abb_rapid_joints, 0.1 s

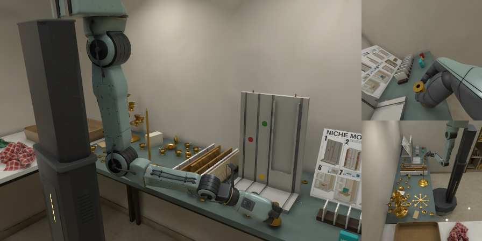R joints 62 -4 92 31 -26 35, 436 -446 873, 84 -8 -53, -10 -100 0, 9, tips 18 34 148, 21 71 150, 8 52 82, -14 49 73. Torso joints 727. Base. Camera -402 -903 1484, 63 72 -29, 74 -67 -3
MoveAbsJ [61.7,-4.4,91.5,30.9,-26.4,34.9], vmax, fine, tool0;
g_MoveTo 8.9;
Set_thumb [17.9,33.8,148.0];
Set_index [21.3,71.0,149.6];
Set_middle [8.2,52.4,81.7];
Set_ring [-13.7,48.8,72.8];
Set_torso [727.5];
Set_base [0.0,0.0,0.0];

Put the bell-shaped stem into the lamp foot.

MoveAbsJ [61.7,-5.3,98.5,28.6,-32.6,37.5], vmax, fine, tool0;
g_MoveTo 0.0;
Set_thumb [24.9,68.8,134.0];
Set_index [28.3,37.0,132.6];
Set_middle [8.1,52.6,78.7];
Set_ring [-13.7,49.8,69.8];
